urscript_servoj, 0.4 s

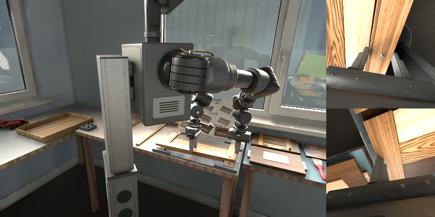R joints 83 -7 -127 68 -54 7 -47, 524 -16 44, 0 0 -100, -59 80 0, 0. L joints 74 11 -114 121 -66 -25 -32, 296 71 65, -8 -11 -99, -74 -66 13, 55. Torso joints 816. Base. Camera -206 -756 593, 35 89 -30, 93 -36 0
servoj([1.4567, -0.1198, -2.2137, 1.1886, -0.9396, 0.1168, -0.8230]) # right
rq_move(255) # right
servoj([1.2949, 0.1895, -1.9874, 2.1191, -1.1575, -0.4306, -0.5563]) # left
rq_move(128) # left
set_torso([0.816])
set_base([0.000, 0.000, 0.0000])

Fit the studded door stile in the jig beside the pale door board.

servoj([1.4279, -0.1293, -2.2285, 1.1492, -0.9214, 0.1219, -0.8412]) # right
servoj([1.3020, 0.2003, -1.9802, 2.1082, -1.1532, -0.4122, -0.5781]) # left
rq_move(151) # left
set_torso([0.814])
set_base([0.000, 0.000, 0.0004])
